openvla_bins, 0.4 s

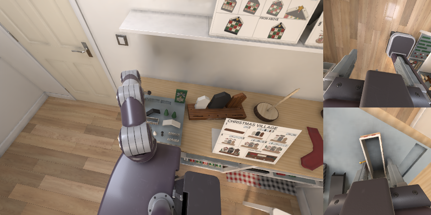R -178 -28 1089, 0 51 86, -43 -78 46, 47. L -433 708 299, 0 51 86, 17 -84 51, 94. Base. Head -80 59. Camera 962, 0 -52 -86

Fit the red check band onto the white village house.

128 128 128 128 128 128 85 128 128 128 128 128 128 255 128 128 128 128 128
